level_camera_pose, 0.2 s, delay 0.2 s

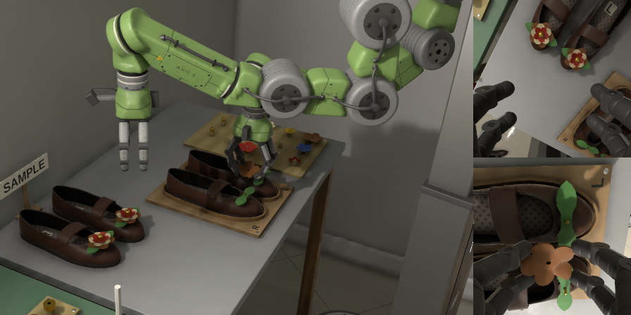R 81 797 1324, 0 100 0, 91 0 -42, 39, tips 18 -27 146, 18 27 146, -18 26 146, -18 -27 146. L -169 643 1108, 0 100 0, -13 0 99, 77, tips 18 47 147, 18 -47 147, -18 -47 147, -18 47 147. Base. Camera 883, 3 50 86, 100 -6 0
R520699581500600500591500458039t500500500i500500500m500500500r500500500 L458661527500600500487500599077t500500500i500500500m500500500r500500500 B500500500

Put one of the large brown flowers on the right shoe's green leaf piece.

R519700573500600500591500459024t500501501i500496499m500498499r500502499 L458661527500600500487500599078t500501500m500499500
